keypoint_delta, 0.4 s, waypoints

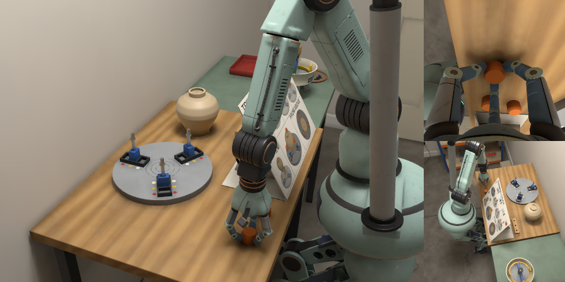R 91 747 773, 0 100 0, -68 1 73, 34, tips 0 -24 147, 22 12 146, -22 13 147. Base. Camera 766, 0 53 85, 100 0 0

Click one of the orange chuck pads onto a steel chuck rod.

R500500500488500513512500487t500538474i456475459m544474459 B500500500
